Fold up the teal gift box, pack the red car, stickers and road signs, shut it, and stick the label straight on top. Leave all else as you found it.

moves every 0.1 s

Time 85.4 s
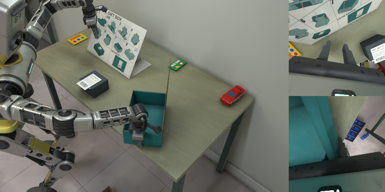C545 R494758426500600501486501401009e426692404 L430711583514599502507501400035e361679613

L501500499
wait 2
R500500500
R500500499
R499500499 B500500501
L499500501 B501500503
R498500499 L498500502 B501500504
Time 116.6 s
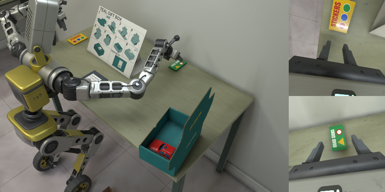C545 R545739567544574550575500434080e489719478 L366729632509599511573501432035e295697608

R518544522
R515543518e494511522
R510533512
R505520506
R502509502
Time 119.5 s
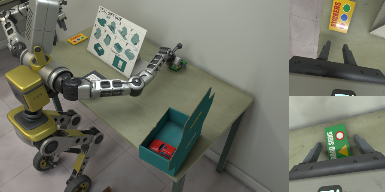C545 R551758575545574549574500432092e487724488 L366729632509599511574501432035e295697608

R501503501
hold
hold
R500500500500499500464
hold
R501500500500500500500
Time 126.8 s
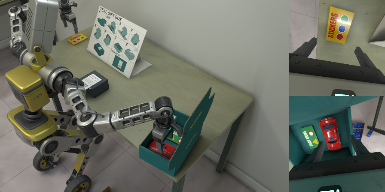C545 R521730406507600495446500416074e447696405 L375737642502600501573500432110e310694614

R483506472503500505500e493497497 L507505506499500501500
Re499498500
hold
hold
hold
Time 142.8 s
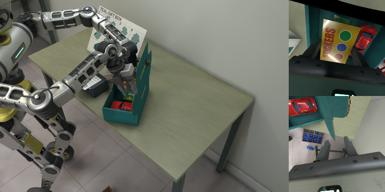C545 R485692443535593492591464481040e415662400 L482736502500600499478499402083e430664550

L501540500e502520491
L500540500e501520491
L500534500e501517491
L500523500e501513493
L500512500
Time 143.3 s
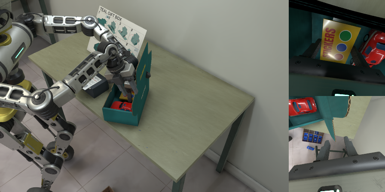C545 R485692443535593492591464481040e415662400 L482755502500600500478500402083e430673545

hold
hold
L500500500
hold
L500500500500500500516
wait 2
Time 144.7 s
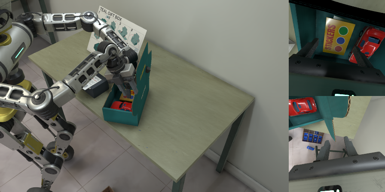C545 R485692443535593492591464481040e415662400 L481742502500600500477500403099e430667549

L500436504502505497500e495462512
L505437507504511491500e493463513
L509439512506518485500e489465519
L513440516507524480500e485466524
L515442519508527478500
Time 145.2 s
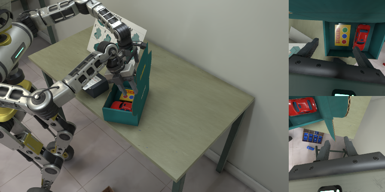C545 R485692443535593492591464481040e415662400 L485708507522598504455514412099e425647558

L516442520509529477500
L518448521509532479500
L521461524511537484500e482493528
L523481526513540493500e488501520
L523500526515541502500
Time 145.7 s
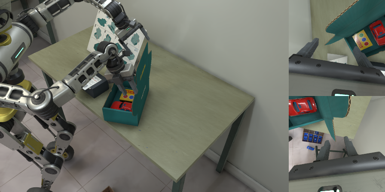C545 R485692443536593492591464481040e415662400 L495685519552586496421545458099e416641573

L523514526517541507500
L523520526518541510500
L517518521514532508500
L508509509507517504500
L501502502
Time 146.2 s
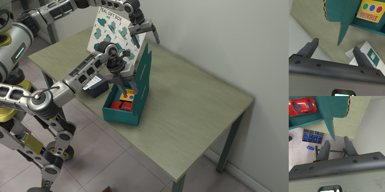C545 R485692443535593492591464481040e415662400 L504692530536593491409537520099e421647568

hold
hold
R502514501501501504496 L503513501501499504460
R504528501502501507500 L506527501503499508460
R506535500502501507500e502511507 L508535499503499507460e512512480
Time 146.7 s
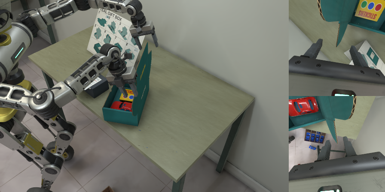C545 R486698443531595493593469480036e416665402 L505698530530595493407531521064e424650565

R506532499 L506531499501499503472e508511489
R502519500501500501500 L502518500500500501500
R500507501
R500500500500500500500 L500500500
hold
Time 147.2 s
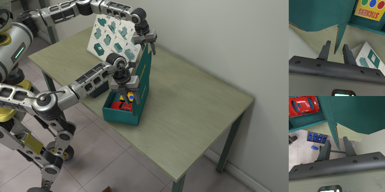C545 R487707443527596494594472479036e416668403 L507706530527596494406528521036e426653562

R500499500500500500464 L500500500500499500464
hold
L500500500500500500500
hold
R499500500500501500500
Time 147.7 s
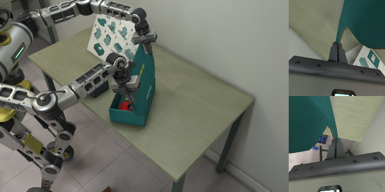C545 R487706443527596494594472479002e416667403 L507706530527596495406528521002e426653561

R495501501501504500500 L495500501499496500500
R490501502502508499500 L490501502498492500500
R484502505504515500500 L483502503496485501500
R479504507506523501500 L478503503494477503500
R476506511509532501500 L474505501492468504500e491495517
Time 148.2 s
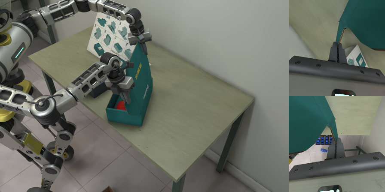C545 R480707445526596495584475452002e415670400 L499707531526596495404525492002e422652568

R476506514511539500500 L473506498490461505500e490495516
R479506517511543500500 L475506493489457504500e493495511
R484505518511544500500 L479505490489456504500e494494507
R489505520511544499500 L482504486489456503500
R492505521511543497500 L484504485489456501500
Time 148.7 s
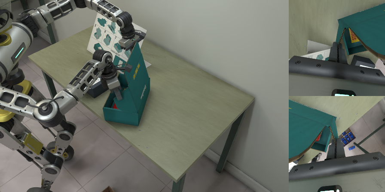C545 R471710454524597495523489403002e415676402 L487710526524597495437512423002e419649574

R494505521510540496500e502508512 L487504484489459499500
R495506519509535494500 L489505486490464498500
R494508516507526492500 L490507490491473494500
R493509511504517489500 L490509495492482490500
R489512507500509486500 L489512500494491486500
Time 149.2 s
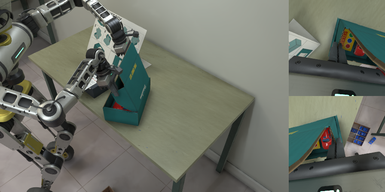C545 R468713462537593492474501403002e415682406 L481714521536593492482499402002e416649578

R487516504498503484500 L488515503496497483500e483507523
R487519502497500483500 L487518504497500482500e483509522
R488517501496499484500 L489516504497500483500
R492511501497499490500 L493510502498500490500
hold
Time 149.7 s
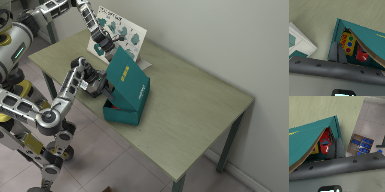C545 R462721464559580487475502403002e412688402 L475721522559580487481498402002e408655588

L501500501
hold
hold
hold
R500501500501500500532
hold
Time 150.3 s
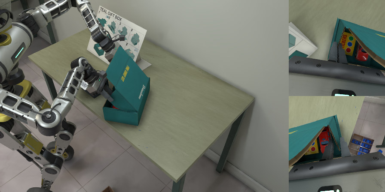C545 R462721464559580487475502403033e412688402 L475721522558580487481498402002e408655588

hold
L500500499500500499500
R492492494503500501500
R478480483508501503500
R474476473518502507500
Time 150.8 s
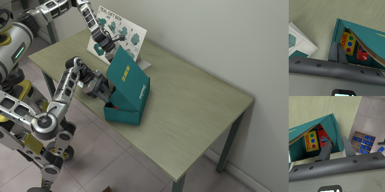C545 R456716459556583494474510404034e410688397 L475721522558580487481498402002e408655588

R483482467529503513500
R493485472537504516500e462510449
R500484486542505517500e465513463
R503483498544505518500e471516477
R504483503545504519500
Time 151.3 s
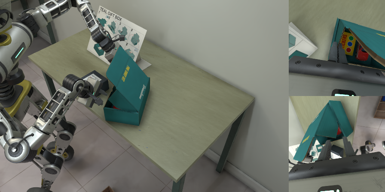C545 R454707450532579552456561434034e393694376 L475721522559580487481498402002e408655588

R504483504545505519500
R504483504545505518500
R504483506545505518500
R504483507545504518500
R506484516541504517500
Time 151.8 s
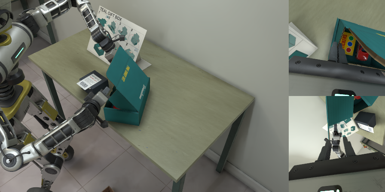C545 R456698453521530593432573492034e382709378 L475721522559580487481498402002e408655588

R509487531533503514500
R510491539522502509500
R508496537510501504500
R505499526
R502500512
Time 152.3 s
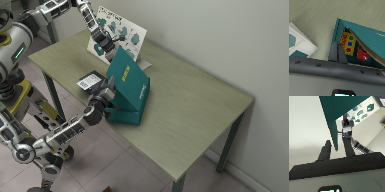C545 R461694469522499598422560518034e385719391 L475721522559580487481499402002e408655588

hold
hold
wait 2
R500500500500500500466 L501500500500500499540
L501500500500500499540
L500500500500500500540
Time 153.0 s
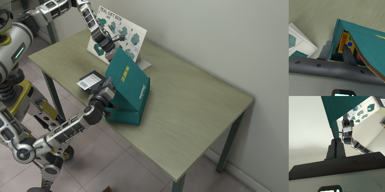C545 R461694469522500598422560518002e385719392 L476721522559580488481499402042e408655588

L500500500500500500540
L500500500500500500528
L500500500
hold
hold
L495492509500499500500
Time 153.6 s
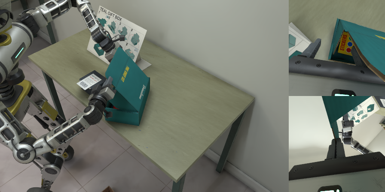C545 R461694469522500598423561517002e385719392 L476721522559580487481499402087e408655588

L486478525500498501500
L487472541501501504500
L500477552503506506500
R499503501499500496500 L511482543507517507500
R497506501497499487500 L513480520512530508500e500489498
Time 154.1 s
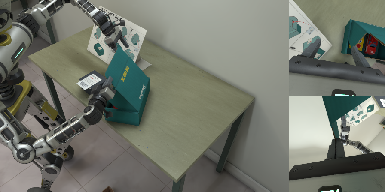C545 R460694469522500598424563517002e385719392 L474710542551585486471502404087e394655599

R495510502495499475500 L511477499515539508500e516484487
R491516502493499463500 L509477489516544508500e524482480
R489520503491500455500 L506481478516544508500e529483474
R489522503490500450500 L500487463514540507500e533483467
R493523502489500447500 L494496449513535507500e535485461
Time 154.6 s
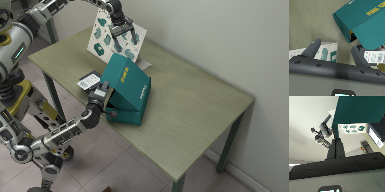C545 R456703471521500598479598505002e379725396 L477699534525595482413514452087e406646587

R497524501489500446500 L490502440512530507500e534487456
R500523500489500448500 L488505436511526506500e533490451
R502521500490500452500 L487506435510524506500e530493447
R504516499491500460500 L487507436509523506500e527496443
R504512499493500470500 L487510437509523505500e523500440
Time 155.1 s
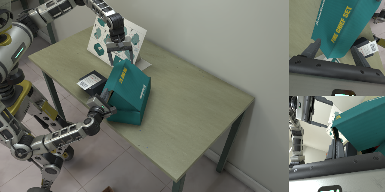C545 R456714471521499598561578488002e375730402 L471701501507600494400507501087e423641560

R504508499496500481500 L488521442507519504500e518508445
R502504500498500491500 L490538452504511503500e514517455
L494543469
L498531486
L500515497
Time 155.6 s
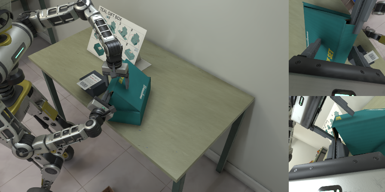C545 R457716470521499598573566485002e376730403 L467718479502600500402501520087e429648540

hold
L499503501500500500500
hold
hold
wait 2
R499497500
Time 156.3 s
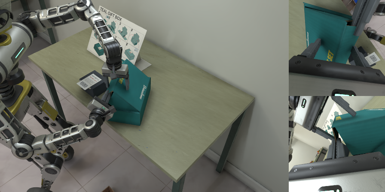C545 R457716470521499598573567485002e375730403 L467718479503600500402503520087e429648540

hold
R500498500
hold
hold
R500499501499500498513
hold
